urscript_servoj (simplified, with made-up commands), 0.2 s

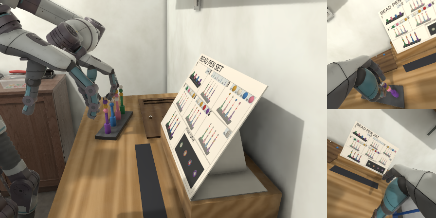R joints 67 85 -75 136 -135 60 -118, 489 -348 289, 0 0 -100, 100 0 0, 119, tips 21 -14 152, 30 130 154, 6 130 155. L joints 62 39 -86 132 22 -106 107, 472 69 178, 0 -1 -100, -92 -39 0, 21, tips 21 -38 153, 34 -79 154, 9 -79 154. Torso joints 565. Base. Camera 720 -845 482, -1 93 -37, 100 1 -1
right: servoj([1.1652, 1.4917, -1.3026, 2.3728, -2.3649, 1.0543, -2.0526])
right: rq_move(0)
right: set_thumb([0.021, -0.014, 0.152])
right: set_index([0.030, 0.130, 0.154])
right: set_middle([0.006, 0.130, 0.155])
left: servoj([1.0854, 0.6864, -1.5027, 2.2967, 0.3795, -1.8578, 1.8676])
left: rq_move(210)
left: set_thumb([0.021, -0.038, 0.153])
left: set_index([0.034, -0.079, 0.154])
left: set_middle([0.009, -0.079, 0.154])
set_torso([0.565])
set_base([0.000, 0.000, 0.0000])

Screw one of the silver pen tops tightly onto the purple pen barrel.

right: servoj([1.1644, 1.4917, -1.3033, 2.3716, -2.3647, 1.0529, -2.0530])
left: servoj([1.0868, 0.6842, -1.5073, 2.2957, 0.3780, -1.8589, 1.8601])
left: rq_move(214)
left: set_index([0.034, -0.077, 0.154])
left: set_middle([0.009, -0.077, 0.154])
set_base([0.000, 0.000, -0.0001])
